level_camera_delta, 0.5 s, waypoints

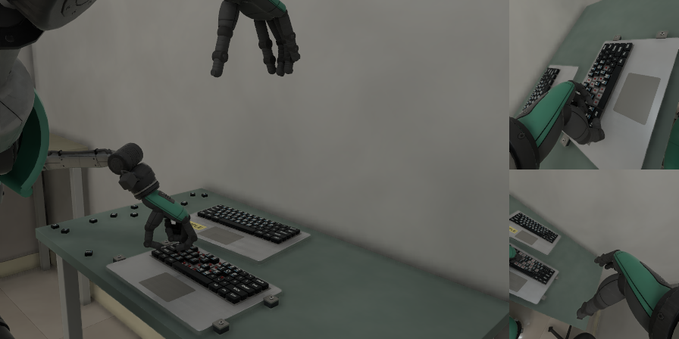R -9 46 745, 0 100 0, 72 0 69, 96, tips 15 -12 123, 21 106 124, 4 106 125, -13 107 122, -28 104 102. L -176 458 980, -8 99 -10, -99 -9 -11, 18, tips 17 -23 106, 17 -69 107, 6 -43 73, -10 -40 65, -21 -39 59. Base. Camera 500, 1 26 96, 100 -2 0

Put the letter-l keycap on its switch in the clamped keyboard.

R500500500 L380500579503583495499t500498500i500499500m499500501r500500502l500500501 B500500500
